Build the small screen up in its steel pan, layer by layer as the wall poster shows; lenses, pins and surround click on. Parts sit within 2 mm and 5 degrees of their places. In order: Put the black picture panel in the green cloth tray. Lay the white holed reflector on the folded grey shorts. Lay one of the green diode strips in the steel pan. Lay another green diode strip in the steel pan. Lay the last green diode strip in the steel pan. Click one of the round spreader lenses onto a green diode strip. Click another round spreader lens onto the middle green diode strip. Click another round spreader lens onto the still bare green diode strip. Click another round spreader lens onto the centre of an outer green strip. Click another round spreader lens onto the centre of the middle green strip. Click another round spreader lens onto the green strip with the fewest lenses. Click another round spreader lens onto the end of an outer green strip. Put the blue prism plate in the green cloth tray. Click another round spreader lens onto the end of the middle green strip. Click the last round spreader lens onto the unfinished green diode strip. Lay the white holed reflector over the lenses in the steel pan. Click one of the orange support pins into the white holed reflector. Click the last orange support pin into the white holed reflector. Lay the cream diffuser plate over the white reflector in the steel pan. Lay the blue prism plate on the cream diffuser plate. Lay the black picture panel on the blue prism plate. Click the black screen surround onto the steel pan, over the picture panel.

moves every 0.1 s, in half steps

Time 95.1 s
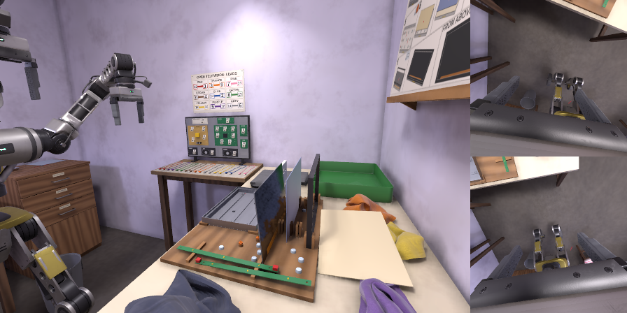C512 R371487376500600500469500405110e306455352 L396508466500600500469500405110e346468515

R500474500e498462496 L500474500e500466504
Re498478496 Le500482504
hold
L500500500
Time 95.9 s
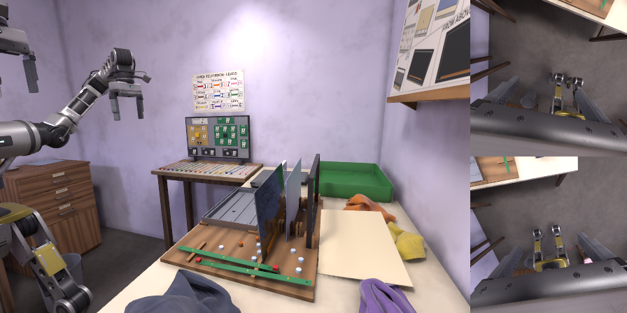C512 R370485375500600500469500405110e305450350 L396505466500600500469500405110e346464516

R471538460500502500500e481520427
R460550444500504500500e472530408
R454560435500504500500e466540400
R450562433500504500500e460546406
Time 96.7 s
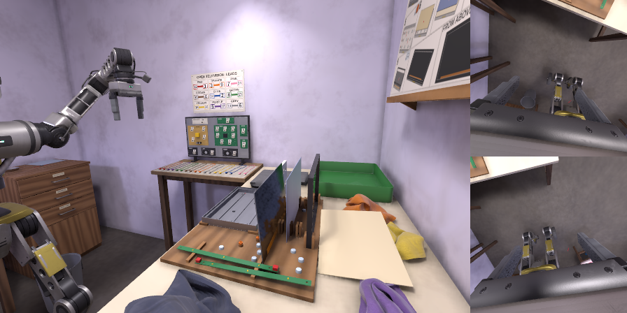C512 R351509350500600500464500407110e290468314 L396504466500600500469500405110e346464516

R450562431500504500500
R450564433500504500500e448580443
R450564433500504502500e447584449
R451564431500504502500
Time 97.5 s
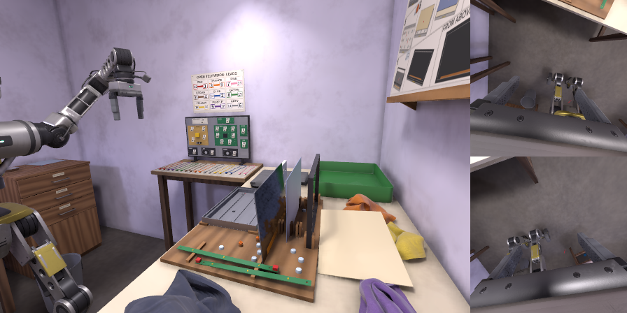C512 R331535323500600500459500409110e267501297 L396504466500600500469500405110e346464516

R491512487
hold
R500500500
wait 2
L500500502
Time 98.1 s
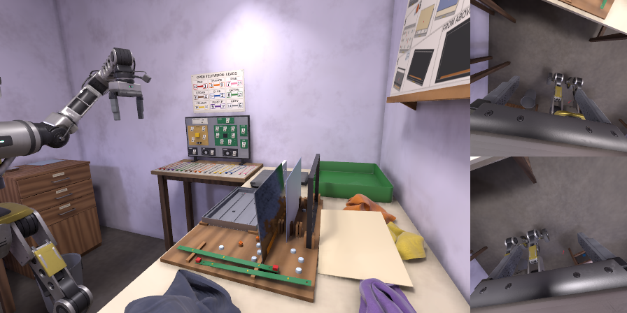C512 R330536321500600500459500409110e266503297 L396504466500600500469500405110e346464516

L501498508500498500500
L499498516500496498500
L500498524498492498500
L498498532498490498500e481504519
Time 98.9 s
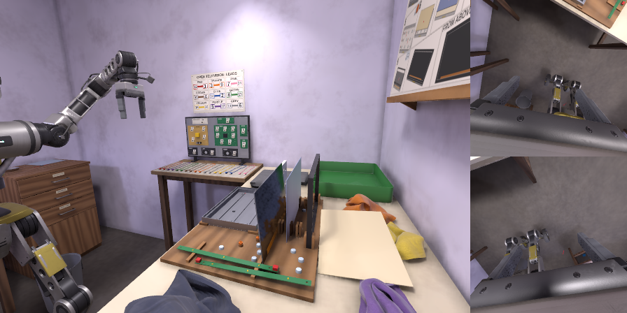C512 R330536321500600500459500409110e266503297 L395504479502600497480497402110e339467524

L490508557494484498500e468524538
L488514559492484499500e466530540
L486520557490486501500e467536540
L483524553488486503500e468540540
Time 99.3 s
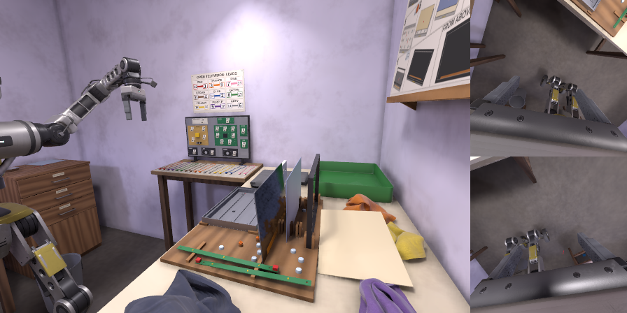C512 R330536321500600500459500409110e266503297 L392507491504599491491491401110e332474533

L481530547488488503500e472546540
L483536541488490503500e476552538
L484542533486492505500e482558535
L485546523486496505500e488560531
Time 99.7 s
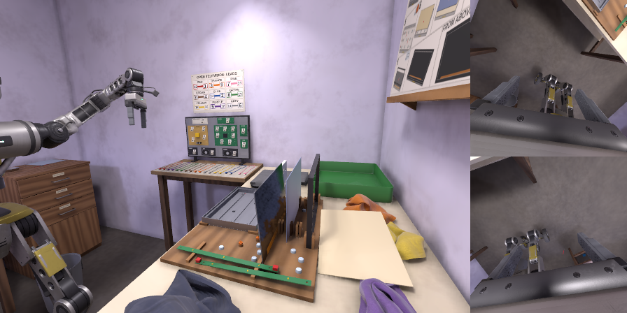C512 R330536321500600500459500409110e266503297 L389514500503598481500481402110e327485541

L487550509486500505500e496562526
L490550497486502507500e503564522
L491550487486506507500e513562515
L494548476488510507500e521562511
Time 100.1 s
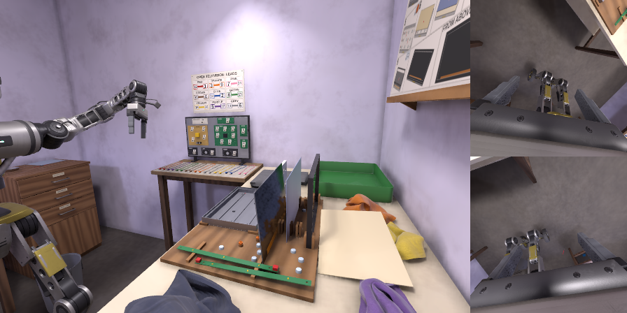C512 R330536321500600500459500409110e266503297 L386525500498596470499470404110e327499546

L496544464490514505500e528562506
L497540456490516505500e538558500
L499534450494520502500e544550495
L498528444496522500500e546538491
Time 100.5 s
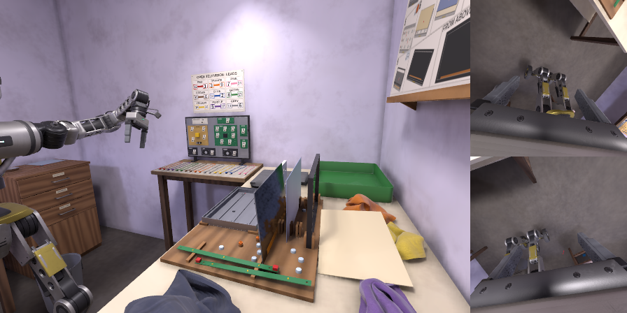C512 R330536321500600500459500409110e266503297 L386534491492593465489464407110e334511546

L496522440500524500500e549534485
Re500500502 L496518440502524498500e551524481
L496512442504524496500e551514477
Re500498502 L495506446506524494500e548504475
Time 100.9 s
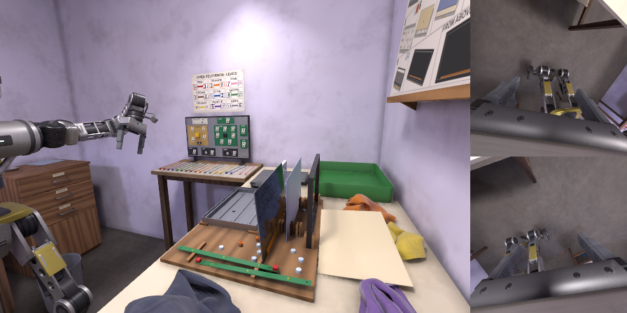C512 R330536321500600500459500409110e266503297 L385537478487594468472465411110e345516542

Re502500502 L493506450510524493500e546496475
L495500454511522491500e546492471
Re498498500 L493498458511522491500e542484471
Re502508498 L494500464513520491500e536478474
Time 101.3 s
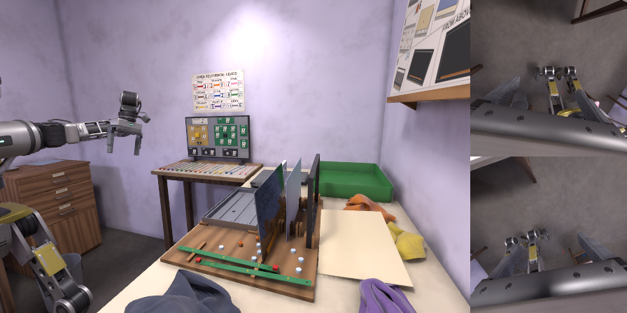C512 R330536321500600500459500409110e265503297 L384538468488597478455475414110e355514536

L494498468513518491500e532476474
L494496474513516491500e528474474
L495496480513514491500e521474481
L495496484513512491500e517474483
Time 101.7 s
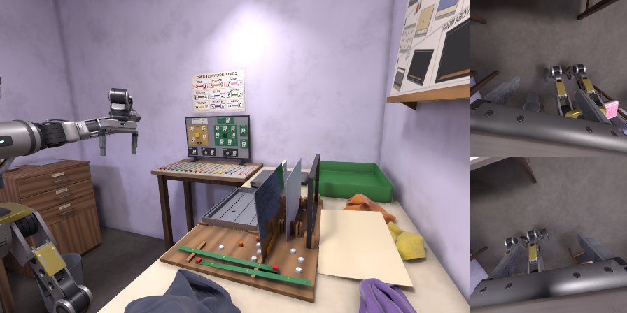C512 R330536321500600500459500409110e266504297 L382537463493599490443487419110e361509531

L497496486511510491500e515476483
L497496490509508491500e511480485
L498496494508506494500e507484490
L500498496506504496500
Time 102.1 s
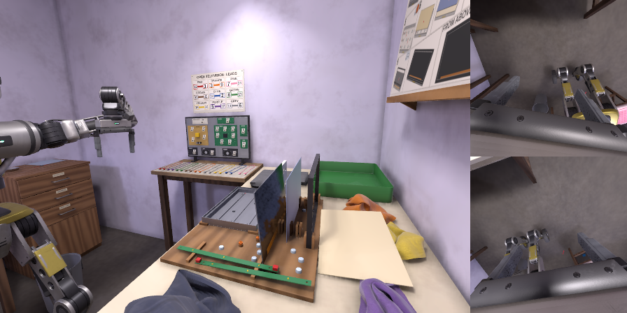C512 R330536321500600500459500409110e266504297 L382537460498600497438497422110e364504528

L500498496506502496500
hold
hold
hold
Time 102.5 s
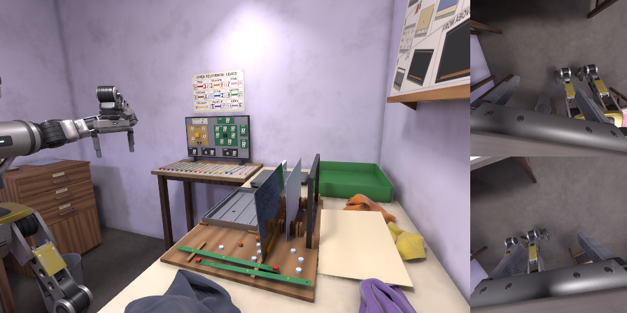C512 R330536321500600500459500409110e266504297 L382536460500600500437500422110e365504526

B500500502
B500500510
B500500523
B500500536
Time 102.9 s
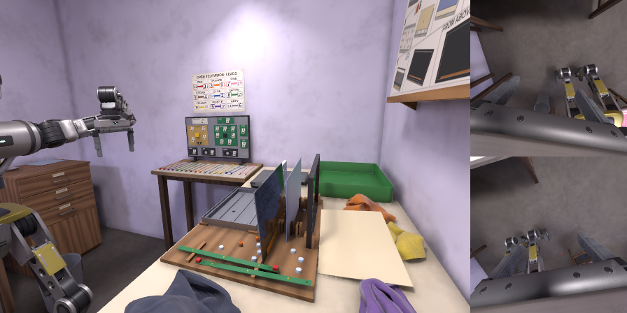C512 R335536323500600500463500407110e270504296 L380536464500600500441500419110e361504529

R502500502 L500500502 B500500547
B500500557
B500500566
B500500572
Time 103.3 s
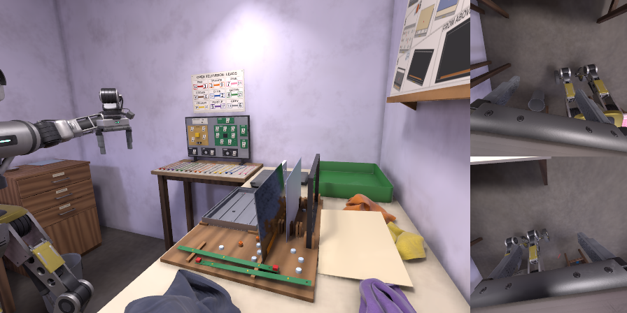C512 R352536334500600500480500402110e292504296 L372536481500600500456500410110e343504541

B500500575
L500500502 B500500577
B500500577
B500500574
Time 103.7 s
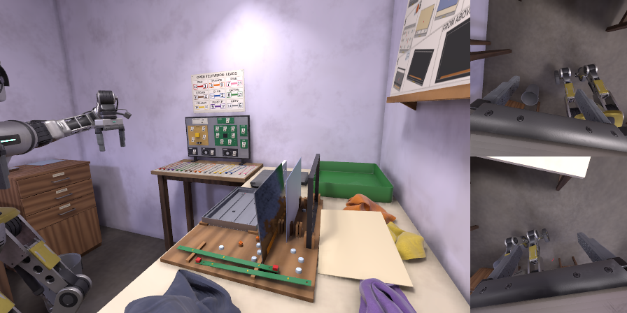C512 R371536352500600500503500400110e321503301 L357536500500600500477500403110e316504551

B500500569
R500500500 B500500562
L501500498 B500500553
B500500542
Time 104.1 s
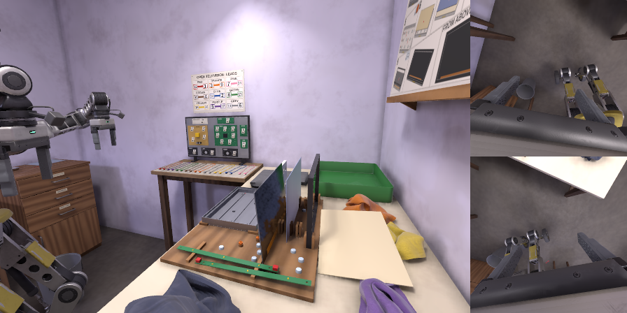C512 R383536369500600500521500402110e344503311 L343536512500600500495500400110e292504555

B500500530
R499500497 B500500517
L501500498 B501500506
B506500500
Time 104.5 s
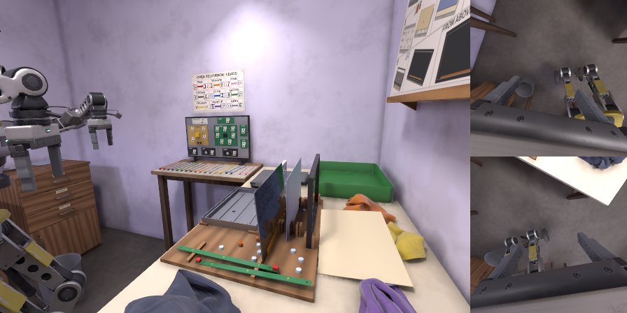C512 R385536373500600500525500403110e350504314 L339536514500600500499500400110e284504555

B514500499
B524500500
B532500500
B540500500
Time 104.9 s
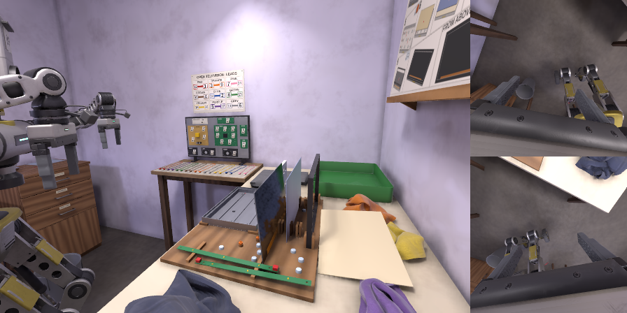C512 R396536377500600500525500403110e359504317 L350536518500600500499500400110e293504559

B547500501
B553500501
B558500500
R500500500 B563500500
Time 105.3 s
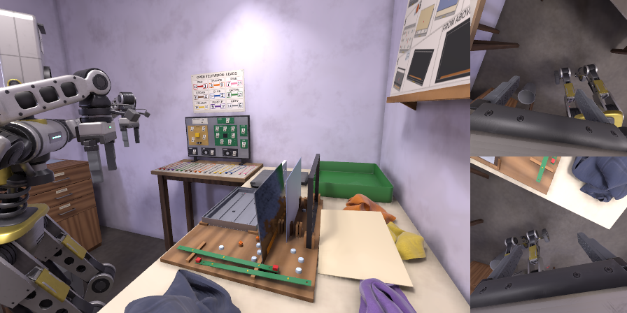C512 R418536385500600500525500403110e379504325 L372536526500600500499500400110e314504566

B567500500
B570500500
B571500500
B571500501
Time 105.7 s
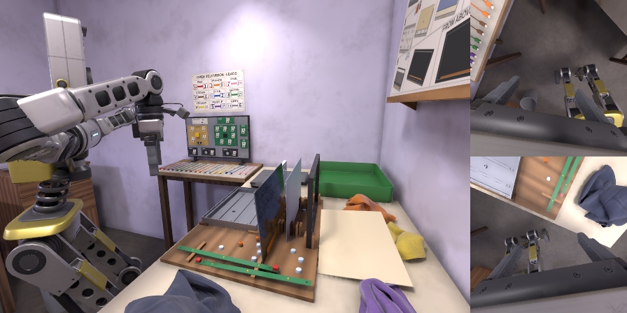C512 R446536396500600500525500403110e407504335 L400536536500600500499500400110e341504577

B571500501
B570500500
B567500500
B563500500
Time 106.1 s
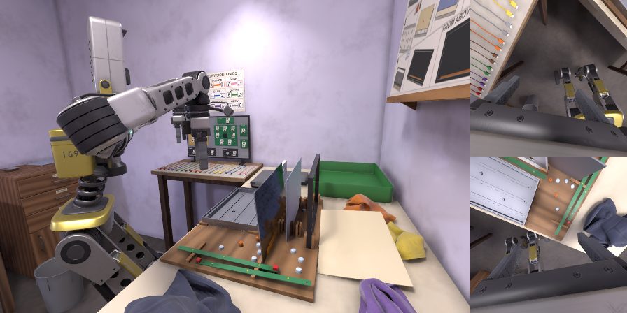C512 R474536406500600500525500403110e435504346 L427536547500600500499500400110e369504587

B558500500
B553500500
B546500501
B539500501
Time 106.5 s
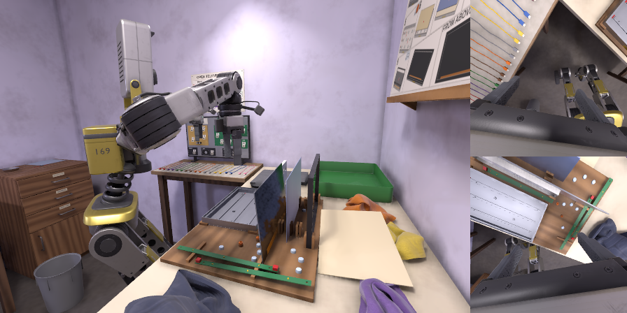C512 R494536414500600500525500403110e457504354 L448536555500600500500500400110e391504595

B532500500
B524500500
B515500500
hold
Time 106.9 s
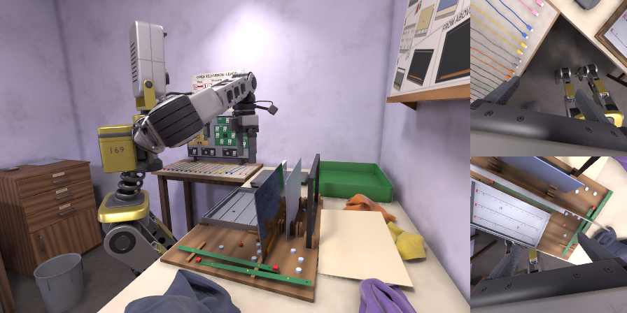C512 R503536417500600500525500403110e467504358 L456536558500600500500500400110e401504599

B501500500
B501500500
B503500500
B504500500
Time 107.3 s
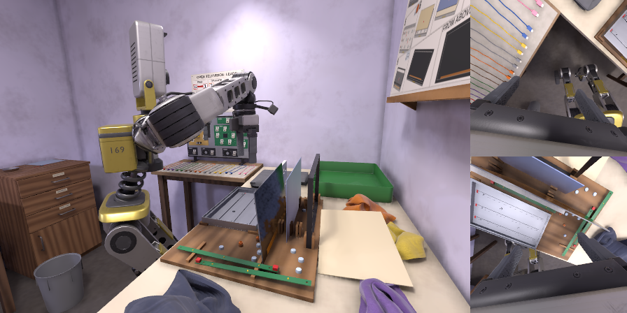C512 R503536417500600500525500403110e468504358 L457536558500600500499500400110e401504599

B504500500
B505500500
B506500500
B507500500
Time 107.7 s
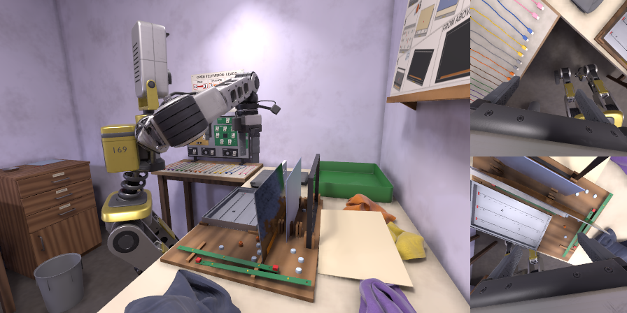C512 R505536418500600500525500403110e470504359 L459536559500600500499500400110e403504600

B508500500
B508500500
B508500500
B509500500
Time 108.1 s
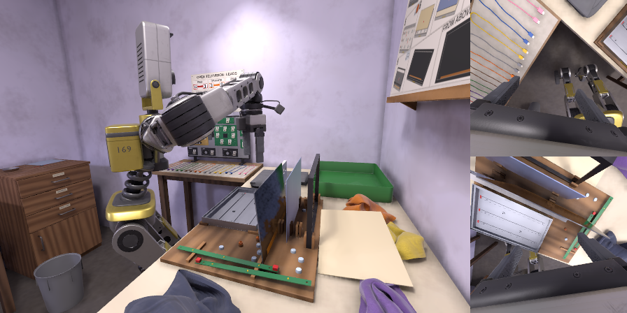C512 R508536419500600500525500403110e473504360 L462536560500600500500500400110e406504601

B510500500
B510500500
B510500500
B511500500
